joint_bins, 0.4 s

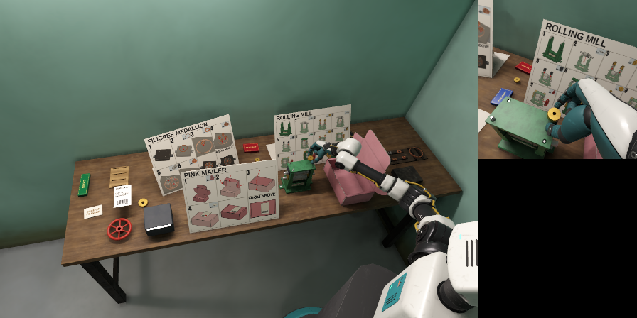R joints 4 56 87 43 -50 54, 498 -563 180, 31 29 -91, 72 -70 2, 17, tips 16 24 125, 15 69 126, 6 44 68, -10 41 60, -22 40 54. Torso joints 432. Base. Camera 298 438 1319, 33 -54 -77, -84 -55 3

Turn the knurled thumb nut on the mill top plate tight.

141 117 128 107 103 122 45 128 128 128 128 128 128 128 128 129 128 126 130 128 128 130 128 128 128 128
